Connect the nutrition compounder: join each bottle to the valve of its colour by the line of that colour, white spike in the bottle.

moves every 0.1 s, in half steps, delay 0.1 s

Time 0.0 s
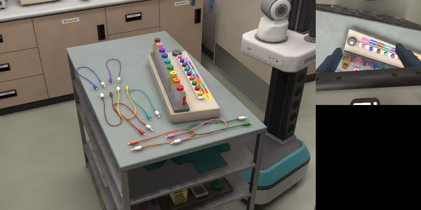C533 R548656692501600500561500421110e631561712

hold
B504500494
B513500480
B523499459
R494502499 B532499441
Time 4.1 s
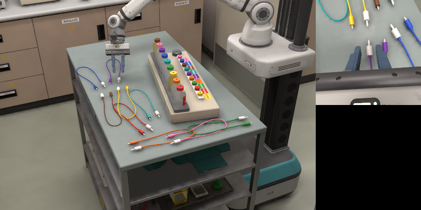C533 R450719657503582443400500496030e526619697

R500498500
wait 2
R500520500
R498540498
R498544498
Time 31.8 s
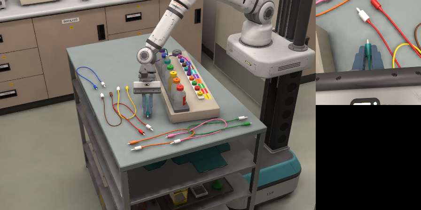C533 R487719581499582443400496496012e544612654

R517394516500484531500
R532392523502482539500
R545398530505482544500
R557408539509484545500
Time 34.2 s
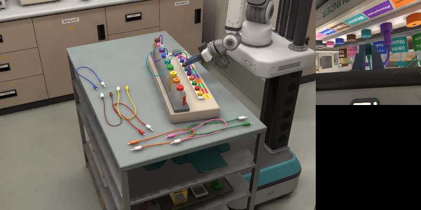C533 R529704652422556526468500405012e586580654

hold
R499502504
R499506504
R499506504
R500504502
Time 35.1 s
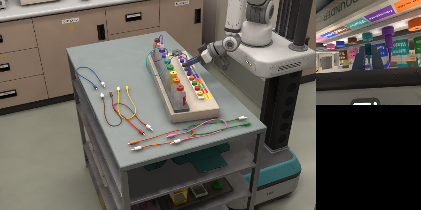C533 R529706652421556526468500405012e584582651

R498526500
R498532500501500496500
hold
R500522500
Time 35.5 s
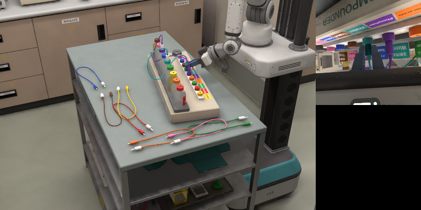C533 R529708652420553527468500405012e582585648

hold
hold
R500510500499500496500
R500502500500500500510
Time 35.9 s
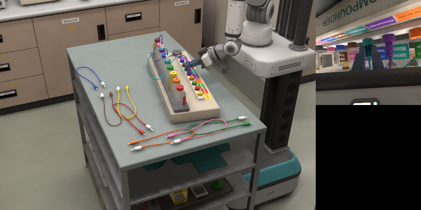C533 R529708652420553527468500405012e583585648

R500500500
hold
hold
R502496498
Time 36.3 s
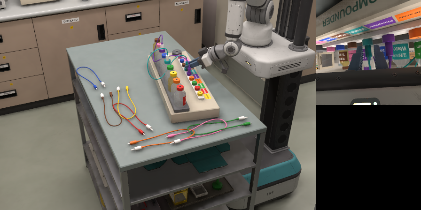C533 R529708652420553527468500405022e583585648

R524484491
R547468481498500500500
R552446460486498497500
R538432439471496494512
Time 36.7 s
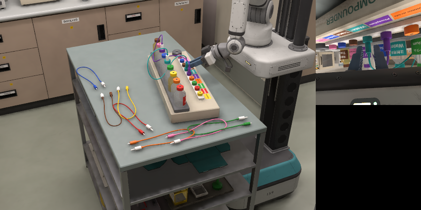C533 R536703649420554526468499405022e592578652

R495430427455494490500
R451434424447492489500
R419444429446492486500
R405454437446494484500
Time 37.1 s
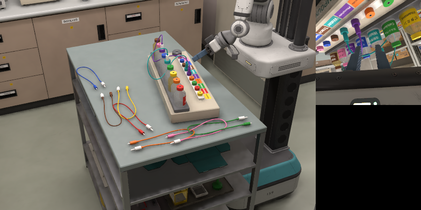C533 R529688632425566498471465411034e597568672

R395462445449496481500
R390470452454498478500
R386480461458502475500
R384488467463504472500
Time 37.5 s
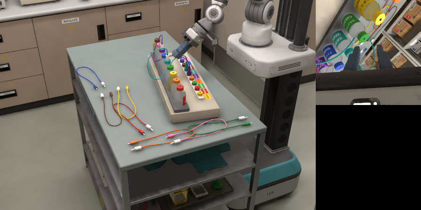C533 R509682621435572475466443425034e588568678

R382494477464508468500
R380500487464510466500
R379512503467510462500
R382526516470510459500
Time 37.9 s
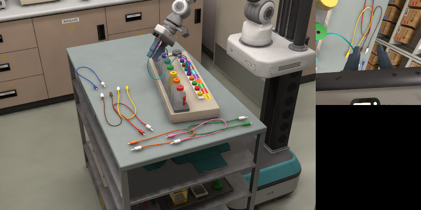C533 R484681617451577459446436445034e570576677

R389542531477510456500
R398552546481510455500
R407560554486512452500
R412562557490514453500
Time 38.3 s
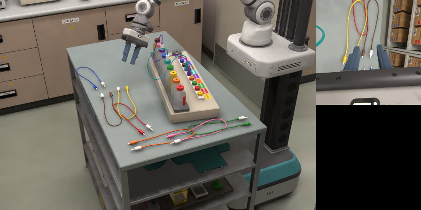C533 R458693626479583448420455461034e546594681

R414564559494514454500
R418564560496514454500
R428560558497516458500
R440552553495516466500
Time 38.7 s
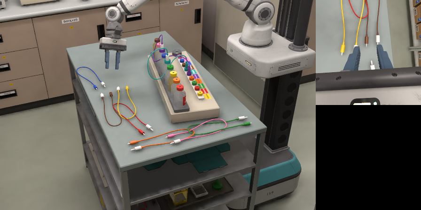C533 R442705637500584446406481471034e525624686

R456542544495514474500
R468538534498512481500
R479530520498508489500
R490524510499506496500
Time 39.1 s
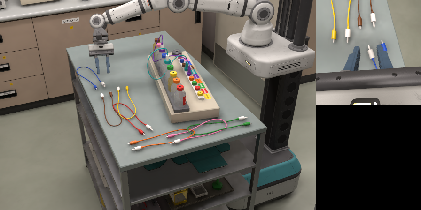C533 R433716646511582444402500481034e517651691

R497512505
R500504502
hold
hold
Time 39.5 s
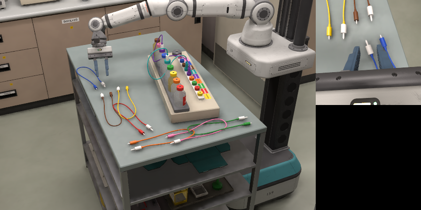C533 R432718647510582444401500483034e517653691

hold
hold
R499522496508500502500
R499546494514500503500
R499548494512500503500
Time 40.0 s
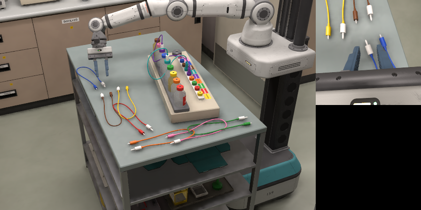C533 R432723646509585448402500483034e517655690

R498534498506500501500
R500520500
R500512498502500500466
hold
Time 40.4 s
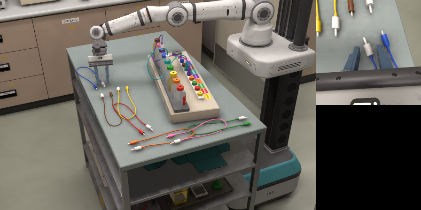C533 R432728646509586450402500483034e517659689

hold
hold
hold
hold
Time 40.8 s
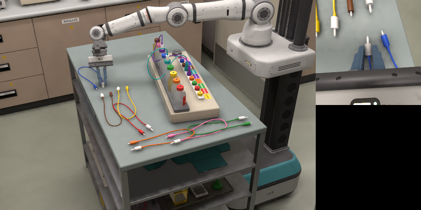C533 R432728645509587451402500483014e517659688

R502494502
R505468507502498500500
R511440517508496502500
R526428542520492504500
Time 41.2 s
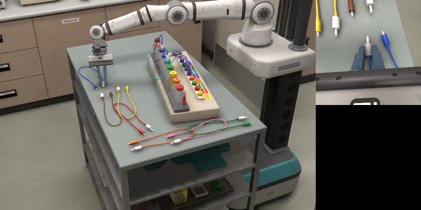C533 R433722647509588453402500481014e518650689

R543430565529488506500
R557432580535486508500
R565436588539486510500
R568438592538484512500
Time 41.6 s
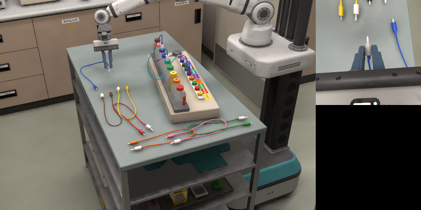C533 R442709661507596473404499473014e527618690

R572438593538484514500
R574440592539484517500
R575442590539482519500
R578440584540480523500
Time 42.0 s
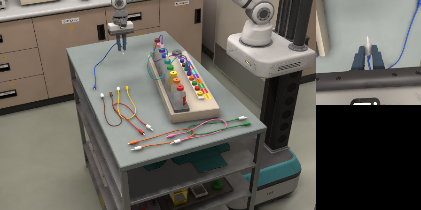C533 R460694683494600504409496459014e545592693

R581436579542478525500
R588432558541472529500
R592428528542466532500
R588430488538462533500
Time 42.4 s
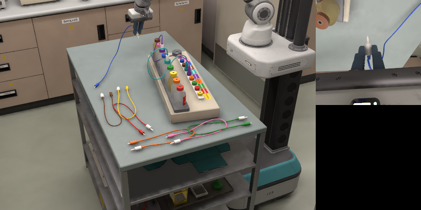C533 R479680696469591529421492439014e572572694

R581434448532460533500
R567444416526460530500
R553452397522462529500
R539468384518462528500
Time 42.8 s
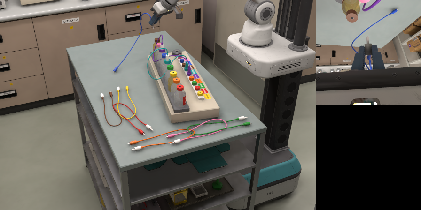C533 R493668683443575533442491419014e594564692

R532484378518460528500
R530516390518460528500
R526550407517462524500
R521568433515468517500
